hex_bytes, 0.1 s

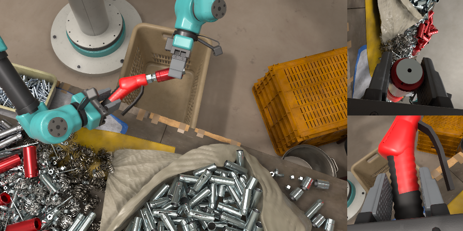R -159 931 350, 70 44 57, 65 -6 -76, 37. L 26 907 422, -24 42 -88, -10 -91 -41, 33. Camera 1828, 2 95 31, 100 -2 0

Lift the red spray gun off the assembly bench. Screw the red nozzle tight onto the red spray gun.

800800800800800800B7E7F98007FC800800800FFF
